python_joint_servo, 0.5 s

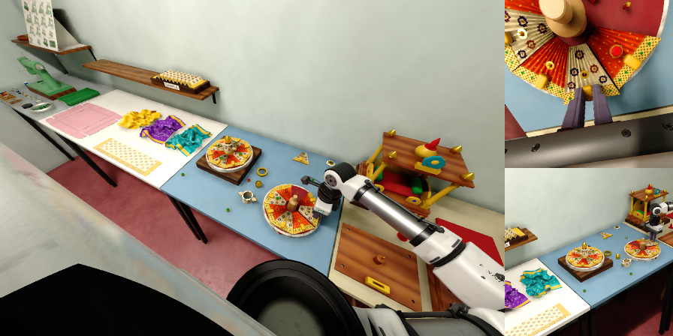R joints 69 88 -99 126 84 -84 149, 619 -39 858, -1 1 -100, 100 -2 -1, 13. Torso joints 660. Base. Camera 240 37 1449, 59 31 -74, 47 -88 0
arm.servo_j([1.207, 1.539, -1.726, 2.205, 1.463, -1.464, 2.601])
arm.gripper.move(0.013)
torso.move(0.660)
base.move(0.000, 0.000, 0.000)

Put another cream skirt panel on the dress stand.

arm.servo_j([1.203, 1.528, -1.764, 2.197, 1.432, -1.438, 2.601])
arm.gripper.move(0.000)
torso.move(0.662)
